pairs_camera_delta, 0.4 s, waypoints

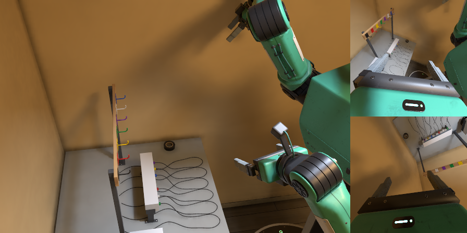R 225 -342 1366, -56 57 61, -17 64 -75, 102. L 211 98 838, -27 -7 96, 93 -28 24, 110. Camera 1329, 0 -76 -64

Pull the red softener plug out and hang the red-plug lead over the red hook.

R: position x=-33 y=+5 z=+28 rotation rx=+11.5 ry=+25.4 rz=-7.5 grip=-8 | L: position x=+0 y=+0 z=+0 rotation rx=+0.0 ry=+0.0 rz=+0.1
